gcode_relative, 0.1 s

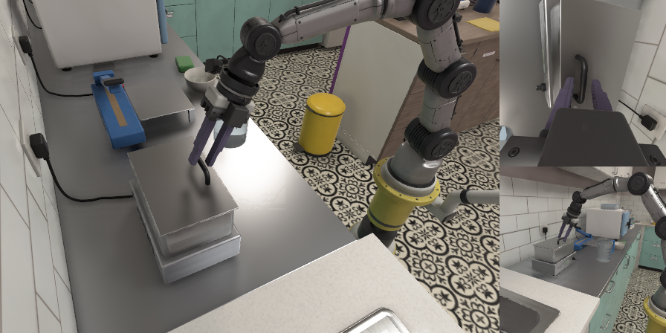R 558 -99 190, 43 0 -90, 90 0 43, 26. Camera 726 339 617, -39 -62 -69, -88 47 7

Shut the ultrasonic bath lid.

G91 G1 X-8.3 Y0.6 Z18.5
